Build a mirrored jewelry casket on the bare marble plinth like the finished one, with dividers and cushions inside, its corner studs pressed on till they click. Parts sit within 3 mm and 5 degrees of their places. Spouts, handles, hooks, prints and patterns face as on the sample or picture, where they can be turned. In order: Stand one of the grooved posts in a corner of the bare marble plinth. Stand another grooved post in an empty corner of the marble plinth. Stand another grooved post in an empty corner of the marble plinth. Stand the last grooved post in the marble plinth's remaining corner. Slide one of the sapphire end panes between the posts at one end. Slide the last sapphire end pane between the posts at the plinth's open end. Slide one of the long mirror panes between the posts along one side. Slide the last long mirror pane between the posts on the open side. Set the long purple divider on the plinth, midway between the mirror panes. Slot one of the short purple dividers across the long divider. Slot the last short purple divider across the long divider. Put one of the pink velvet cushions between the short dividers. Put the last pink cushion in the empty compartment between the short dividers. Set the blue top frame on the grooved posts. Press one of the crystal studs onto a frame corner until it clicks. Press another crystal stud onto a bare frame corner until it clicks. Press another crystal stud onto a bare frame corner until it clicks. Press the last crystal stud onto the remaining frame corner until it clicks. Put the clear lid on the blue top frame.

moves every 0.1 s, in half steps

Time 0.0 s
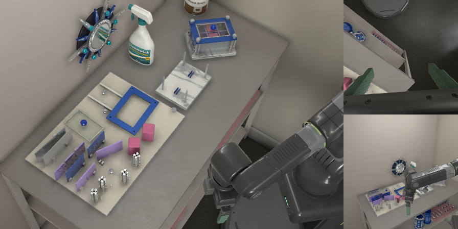C557 R548795373500600500517500402110e628703407

R502498501
R502494501
R502482501e500482500
R502464501e500464500
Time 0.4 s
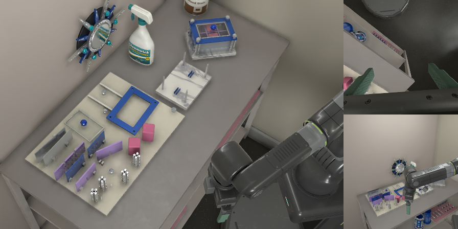C557 R548792373500600500517500402110e628702407

R502452501e502454501
R502446501e503456502
R502450501e502458501
R502456501e500458500
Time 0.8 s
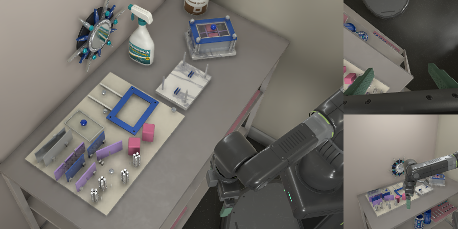C557 R548782373500600500517500402110e628693407

R502462501e498458499
R502470501e497458498
R502484501e497474498
hold
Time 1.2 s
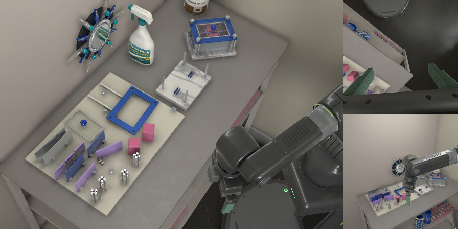C557 R549777373500600500517500402110e628685407

hold
hold
hold
hold
B502503495
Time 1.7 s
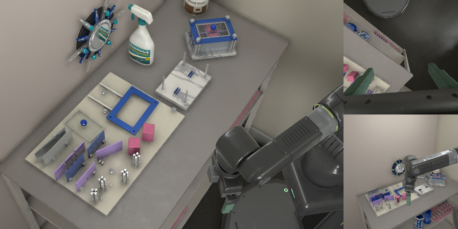C557 R548777373500600500517500402110e628685407

B507509485
B512516473
B518523462
B523529452
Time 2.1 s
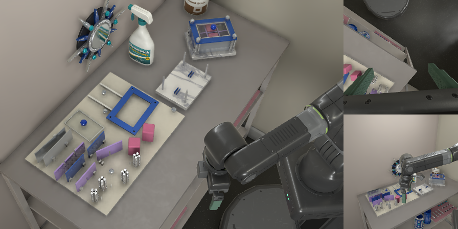C557 R540777375500600500508500400110e623685403

R498500499 B527534443
B530538435
B534541429
B536544425
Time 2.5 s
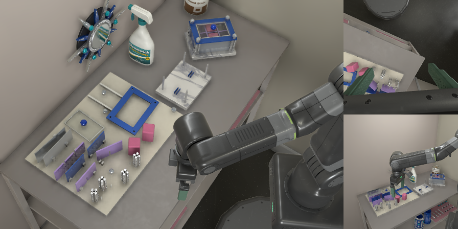C557 R522777382500600500489500401110e609685394

B538545422
B538546420
B538545421
B537544424
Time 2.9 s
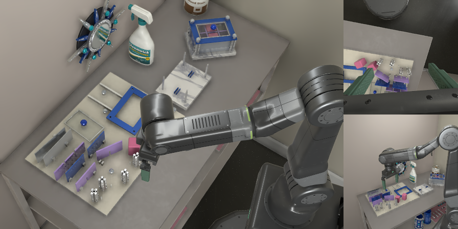C557 R502777395500600500466500406110e590685386

B535541428
B531538434
B527534442
B523529451
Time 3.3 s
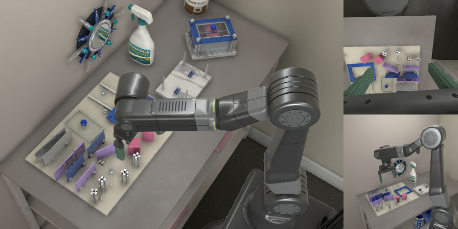C557 R488777409500600500449500414110e573685383

B518523461
B513517471
B507510483
hold
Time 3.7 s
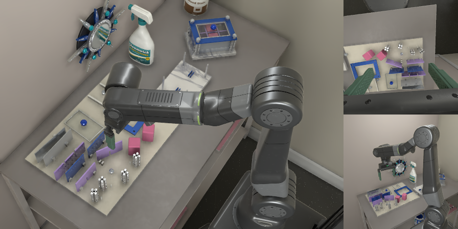C557 R484777415500600500442500418110e565685383

hold
hold
R500500500
hold
